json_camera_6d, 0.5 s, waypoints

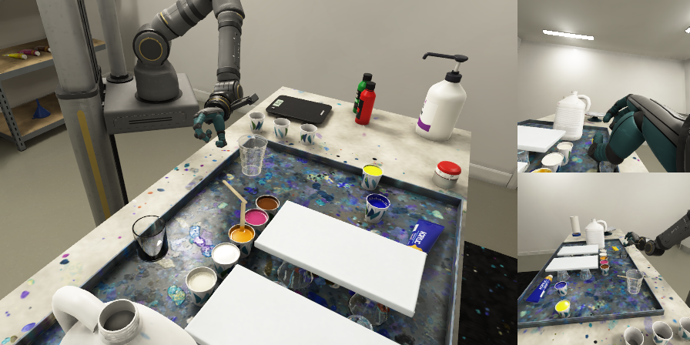R -98 -58 756, 19 91 -37, -60 -19 -77, 12, tips 14 22 91, 14 57 92, 5 37 63. Camera 585, 5 -81 -58
{"arm": {"position": [-0.098, -0.058, 0.756], "rotation": [0.774, -0.369, -0.514, -0.605, -0.195, -0.772], "gripper": 0.012, "thumb": [0.014, 0.022, 0.091], "index": [0.014, 0.057, 0.092], "middle": [0.005, 0.037, 0.063]}}

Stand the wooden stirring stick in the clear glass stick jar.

{"arm": {"position": [-0.068, -0.015, 0.753], "rotation": [0.919, -0.317, -0.234, -0.264, -0.052, -0.963], "gripper": 0.012, "thumb": [0.014, 0.022, 0.091], "index": [0.014, 0.057, 0.092], "middle": [0.005, 0.037, 0.063]}}
